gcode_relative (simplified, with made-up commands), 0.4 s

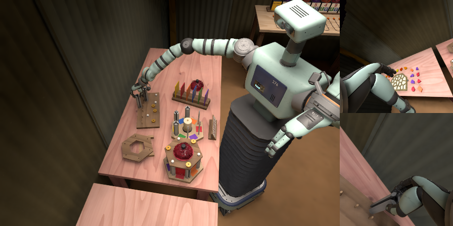R 566 -552 986, 0 0 -100, 88 -47 0, 24, tips 13 20 104, 20 57 105, 5 57 105. L 422 342 1529, 0 0 -100, -100 0 0, 81, tips 13 10 103, 18 -89 104, 3 -90 105. Base. Camera 791 481 1987, -27 -60 -76, -90 44 -3

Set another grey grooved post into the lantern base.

T1 G91 G1 X-0.7 Y1.0 Z29.1 A0.0 B0.1 C1.0 S8.9
T1 M100 (thumb) 0.3 1.0 -0.3
T1 M100 (index) 0.4 -1.6 -0.5
T1 M100 (middle) 0.4 -2.6 -1.2
